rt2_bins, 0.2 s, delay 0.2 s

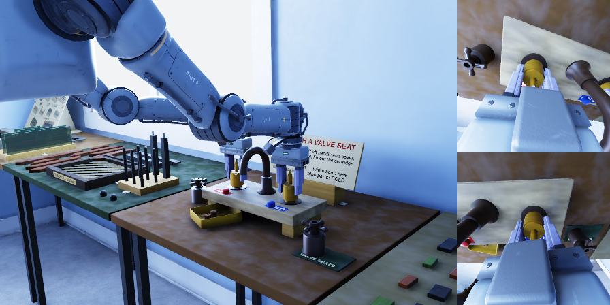R 642 -115 108, 0 0 -100, 16 -99 0, 41. L 641 95 108, 0 0 -100, 12 -99 0, 41. Base. Camera -298 -852 496, 67 70 -23, 72 -70 -4

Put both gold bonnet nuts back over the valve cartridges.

0 128 127 128 127 129 106 114 128 128 128 128 128 101 174 128 128 128
